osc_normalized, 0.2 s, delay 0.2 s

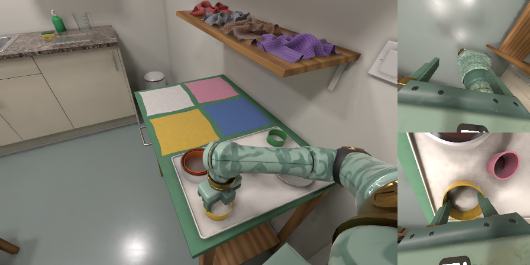R 333 -240 846, -1 0 -100, -1 -100 0, 62. L 321 218 914, 1 -1 -100, 0 -100 1, 110. Base. Head -33 42. Camera 138 -45 1377, 62 -40 -67, -54 -84 0

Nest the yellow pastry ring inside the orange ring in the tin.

[0.002, -0.003, 0.130, 0.000, 0.000, 0.000, -0.25, 0.000, 0.000, 0.000, 0.000, 0.000, 0.000, -1.00, 0.000, 0.000, 0.000, 0.000, 0.000]
